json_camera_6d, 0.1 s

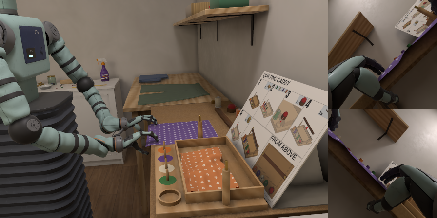R -52 150 1038, 82 50 28, 55 -82 -14, 58, tips 13 4 104, 18 74 105, 3 75 105. L -61 94 1228, 83 52 21, -56 81 19, 60, tips 13 -2 105, 18 -74 106, 4 -74 105. Base. Camera 424, -7 -96 -29
{"right": {"position": [-0.052, 0.150, 1.038], "rotation": [-0.161, -0.273, 0.948, 0.554, -0.820, -0.142], "gripper": 0.058, "thumb": [0.013, 0.004, 0.104], "index": [0.018, 0.074, 0.105], "middle": [0.003, 0.075, 0.105]}, "left": {"position": [-0.061, 0.094, 1.228], "rotation": [0.070, 0.277, -0.958, -0.557, 0.808, 0.192], "gripper": 0.060, "thumb": [0.013, -0.002, 0.105], "index": [0.018, -0.074, 0.106], "middle": [0.004, -0.074, 0.105]}, "base": [0.000, 0.000, 0.000]}

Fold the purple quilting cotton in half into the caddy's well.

{"right": {"position": [-0.046, 0.148, 1.036], "rotation": [-0.161, -0.274, 0.948, 0.514, -0.844, -0.156], "gripper": 0.052, "thumb": [0.013, 0.009, 0.104], "index": [0.018, 0.070, 0.105], "middle": [0.003, 0.072, 0.105]}, "left": {"position": [-0.056, 0.091, 1.227], "rotation": [0.071, 0.281, -0.957, -0.517, 0.831, 0.206], "gripper": 0.053, "thumb": [0.013, -0.006, 0.105], "index": [0.018, -0.070, 0.106], "middle": [0.004, -0.069, 0.105]}, "base": [0.000, 0.000, 0.000]}
